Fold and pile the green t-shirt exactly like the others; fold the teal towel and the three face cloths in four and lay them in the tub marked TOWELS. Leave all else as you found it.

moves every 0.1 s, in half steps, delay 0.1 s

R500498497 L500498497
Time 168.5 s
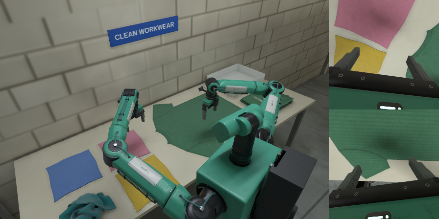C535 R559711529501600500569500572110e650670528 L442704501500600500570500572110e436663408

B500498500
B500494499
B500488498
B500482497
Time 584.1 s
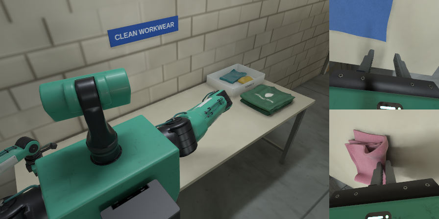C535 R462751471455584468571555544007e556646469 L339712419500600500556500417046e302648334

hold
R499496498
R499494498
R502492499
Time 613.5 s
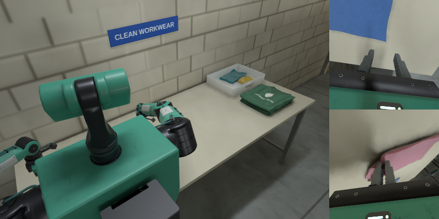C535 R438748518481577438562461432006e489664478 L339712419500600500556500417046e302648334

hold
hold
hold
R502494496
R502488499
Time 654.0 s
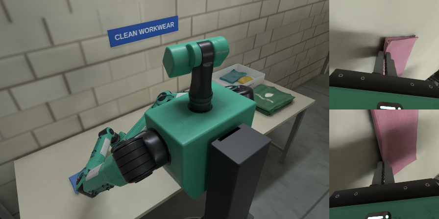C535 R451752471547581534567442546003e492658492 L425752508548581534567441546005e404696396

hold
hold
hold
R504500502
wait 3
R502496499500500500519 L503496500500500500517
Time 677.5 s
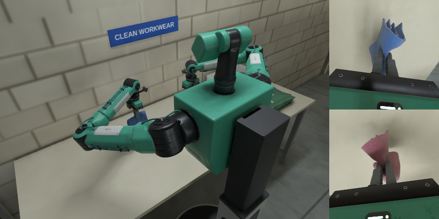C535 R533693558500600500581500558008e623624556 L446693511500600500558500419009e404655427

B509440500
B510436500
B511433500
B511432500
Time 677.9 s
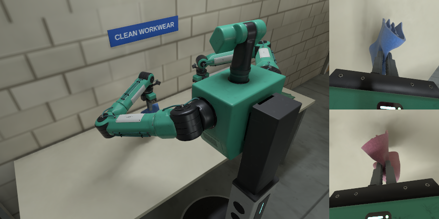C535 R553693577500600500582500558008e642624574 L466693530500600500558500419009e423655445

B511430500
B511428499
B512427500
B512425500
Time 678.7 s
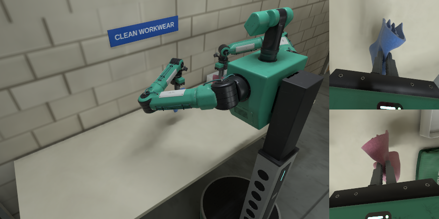C535 R599693622500600500582500558008e687624618 L512693575500600500558500419009e468655490

B511428500
B511429500
B511430500
B511432500
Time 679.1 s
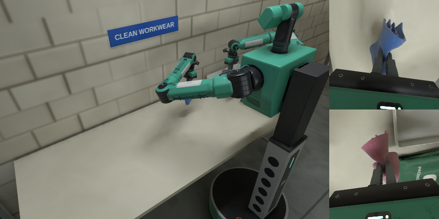C535 R621693643500600500582500558008e710624640 L534693597500600500558500419009e491655512

B511435499
B510438499
B509442500
B509445500
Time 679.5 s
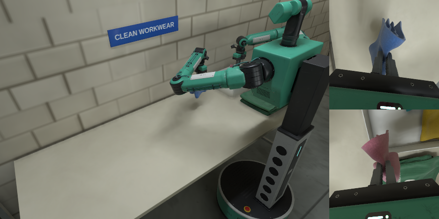C535 R642693663500600500582500558008e731624660 L555693617500600500558500418009e511655532

B508448500
B507452500
B507456500
B507461500
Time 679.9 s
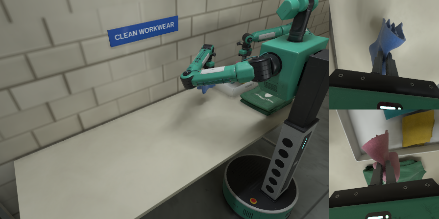C535 R657693678500600500582500558008e747624676 L570693632500600500558500418009e528655548

B506465500
B505470500
B504475500
R499496496 B503480500
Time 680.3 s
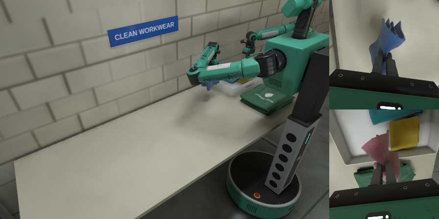C535 R668693689500600500582500558008e758624687 L581693643500600500558500418009e539655559

B502485500
B501490500
hold
hold
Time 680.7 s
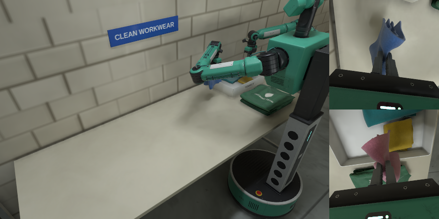C535 R672693693500600500582500558008e763624692 L585693646500600500558500418009e544655563

hold
hold
hold
hold
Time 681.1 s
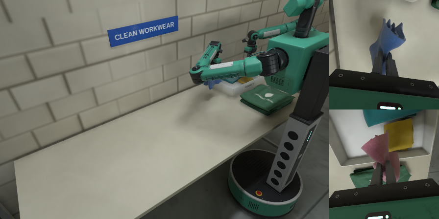C535 R671693692500600500582500558008e763624692 L585693646500600500558500418009e544655564

hold
hold
hold
hold
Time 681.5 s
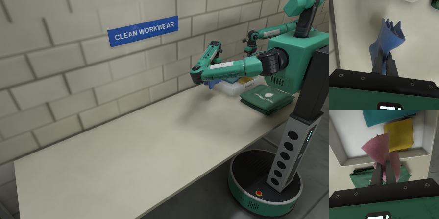C535 R672693692500600500582500558008e763624692 L585693646500600500558500418009e544655564

hold
hold
hold
hold
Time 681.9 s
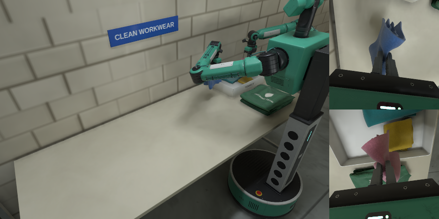C535 R672693692500600500582500558008e763624692 L585693646500600500558500418009e544655564

hold
hold
hold
hold
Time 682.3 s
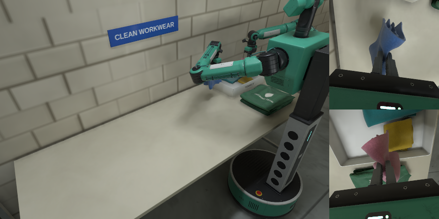C535 R672693692500600500582500558008e763624692 L585693646500600500558500418009e544655564

hold
hold
hold
hold
hold
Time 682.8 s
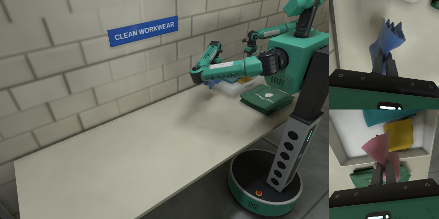C535 R672693692500600500582500558008e763624692 L585693646500600500558500418009e544655564

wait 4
R482498499 L491498489500494500500
R462496499 L481498479500488500500
R447496500 L474498472500482500500
R442496500 L471498469500480500500
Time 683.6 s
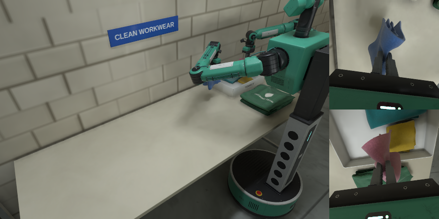C535 R666693693500600500582500558008e759624693 L582693644500600500563500422009e543655561

R437496501 L470498468500478500500
R432494500 L469498466500476500500
R426494499 L467498465500474500500
R423494499 L465498461500472500500
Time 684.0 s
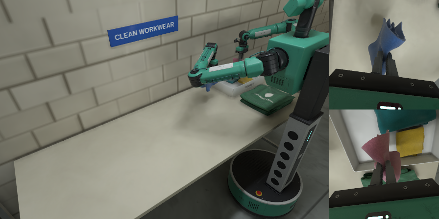C535 R652692694500600500582500558008e746624696 L575693637500600500575500434009e540655554

R419496497 L464498460500470500500
R417496494e414500501 L465498461500468500500
R414496491500500500500e411500496 L468498462500466500500
R413496489e410502491 L468498462498466501500
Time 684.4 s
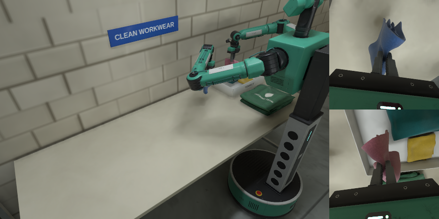C535 R634692694501600500582500558008e729624696 L567693629500600500588500453009e537655544

R415496488e411504486 L472498464498466501500
R415496488501502502500 L476498466500464500500
R416496487 L478498469501464502500
R419498484 L480498470501464502500
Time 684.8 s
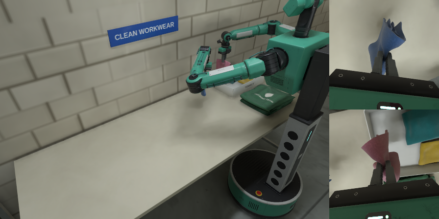C535 R615691692501600500583499556008e709625694 L561693622500600500597500477009e536655534

R422500484498500501500 L484496472500466500500
R426504486 L485498474500468500500
R430508488500500503500 L486498475498468501500
R436516489501500504500 L487498477500470500500
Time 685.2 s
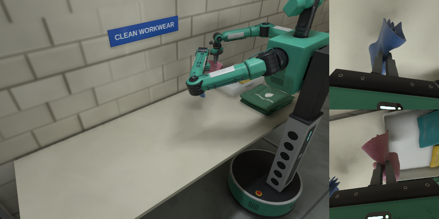C535 R598692689501600499583500556008e692626688 L557693616500600500600500502009e535654527

R450526491499502506500 L491496479500472500497
R463534491496502505500 L492498481500476500500
R474536495496500505497 L494498482500478500500
R482536496498500507500 L493496485500480500500
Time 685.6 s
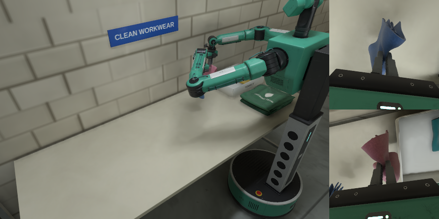C535 R586698688498600498583503555008e681631682 L554693612500600500598500521008e535654522

R493532498498500507500
R500526497496500508500 L502498499500496500500
R506526501495500509500
R506524501495500509500
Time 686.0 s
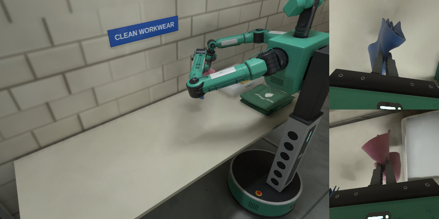C535 R584706687492600495583509555008e681637681 L553693610500600500596500527008e535653520

R504514499
R502504499498500504500
R502496499
hold
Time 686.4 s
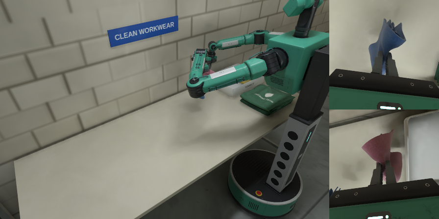C535 R584708687489599493583513555008e682639681 L553693610500600500596500527008e535653520

hold
hold
R504498499 L504496499
R507498502 L507496502
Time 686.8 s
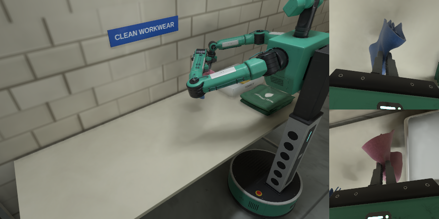C535 R585708687489599493583513555008e682639681 L553693610500600500596500527008e535653520

hold
hold
hold
hold
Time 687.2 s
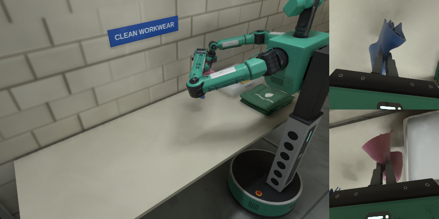C535 R585708688489599493583513555008e683639682 L553693611500600500596500527008e535653520

R504510499496500505500
R507524502493500511500
R513532507493500513500
R517530509491500515500
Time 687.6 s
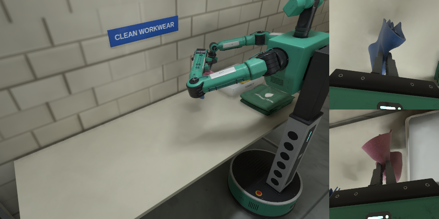C535 R585712688485598490582518554008e684641682 L553693611500600500596500527008e535653520

R523524513491500515500
R528522516491502515500
R532520518489502516500
R536520520489500516500
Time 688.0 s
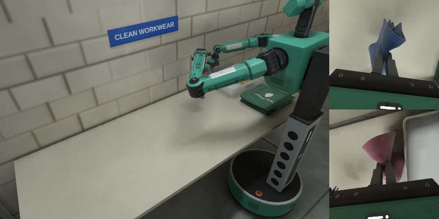C535 R590718691475595484580530552008e693647685 L553693611500600500596500527008e535653520

R540516525491500515500
R541516527491500515500
R544516527491500515500
R546516527491500512500
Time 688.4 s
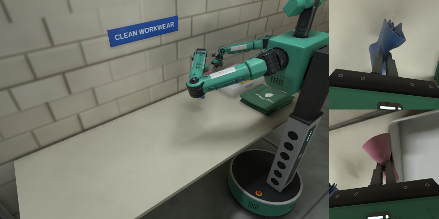C535 R598722696465591477576542550008e705653688 L553693611500600500596500527008e535653520

R550520529493500511500
R550524532495500509500
R550528532496500505500
R549530530498500504500
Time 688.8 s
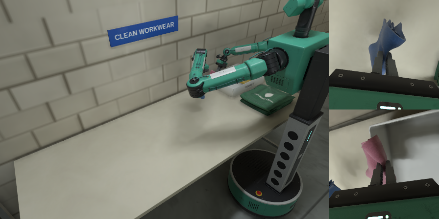C535 R608727703459587473573549548008e716658689 L553693611500600500596500527008e535653520

R546534527498500504500
R544536527
R540536522
R537538522
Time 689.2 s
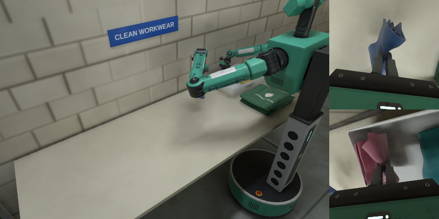C535 R617734709457586472572551547008e723662689 L553693611500600500596500527008e535653520

R535538519
R531536517
R525536513
R519534511
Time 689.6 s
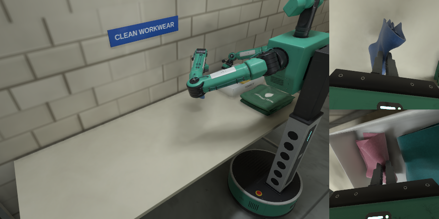C535 R624743713457586472572551547008e726666687 L553693611500600500596500527008e535653520

R515534506
R514530505
R510516503
hold
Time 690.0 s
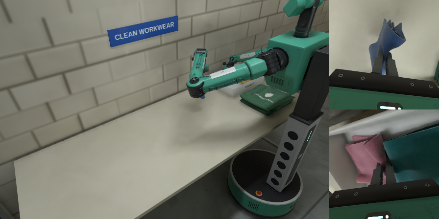C535 R626750715457586472571551547008e725669686 L553693611500600500596500527008e535653520

R503502498
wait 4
L502498499
hold
hold
hold
R503500498500500500516
R503498498
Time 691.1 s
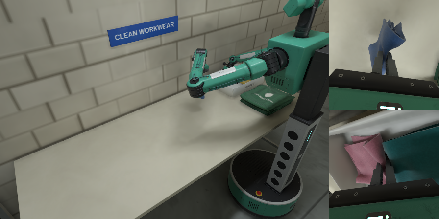C535 R626750715457586472571552547008e725670685 L553693611500600500596500527008e535653520

R502494499
R503490500
R506484501e498486507
R510476503e505484509
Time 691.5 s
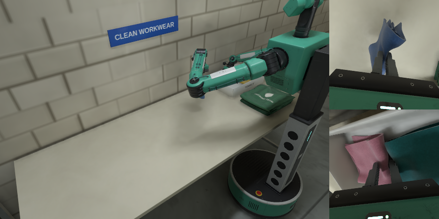C535 R627749715457586472571552547024e725669686 L553693611500600500596500527008e535653520

R512464506
R513462507
R511474504
R506490501
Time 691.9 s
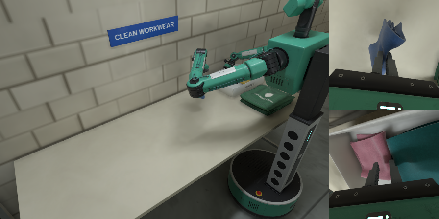C535 R629742717457586472572551547024e729665688 L553693611500600500596500527008e535653520

hold
hold
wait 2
R500498497
hold
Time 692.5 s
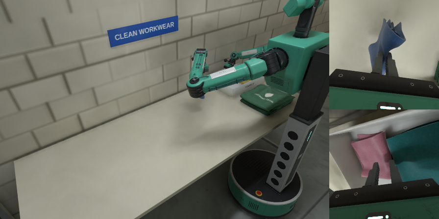C535 R629742717457586472571552547024e730665688 L553693611500600500596500527008e535653520

hold
hold
R503474500502500499500
R504450499502500496500
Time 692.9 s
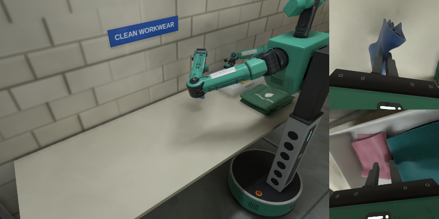C535 R629742717457586472572551547024e729665688 L553693611500600500596500527008e535653520

R497448492507500489500
R483462478511500481500
R470472470514500476500 L500498497
R465478469518500474500
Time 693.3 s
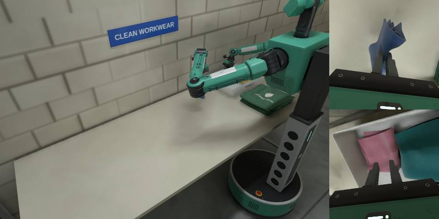C535 R627732714466591477576541550024e729658691 L554693611500600500596500527008e535653520

R466482466519500472500
R467482465518500471500
R470484468518500474500
R472486471516500478500
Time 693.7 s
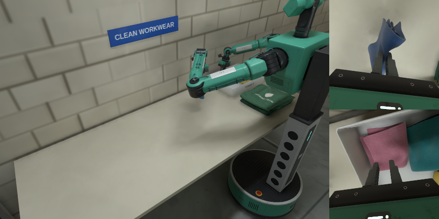C535 R619729708486599490583517554024e716651692 L553693611500600500596500527008e535653520

R478488474512500480500
R481490479509500483500
R490492487507500489500
hold
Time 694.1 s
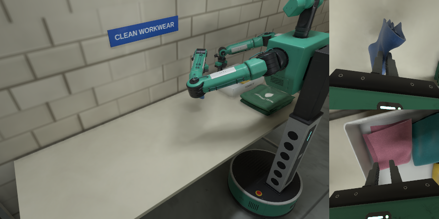C535 R614727703500600500584501555024e704646690 L553693611500600500596500527008e535653520

hold
hold
hold
hold
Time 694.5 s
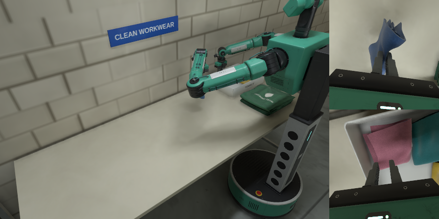C535 R614727703500600500584500555024e703646689 L553693611500600500596500527008e535653520

hold
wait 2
R504494499 L506498501
R514478499500502500500 L511498504500496500500
R526460500500506500500 L519498508500494500500
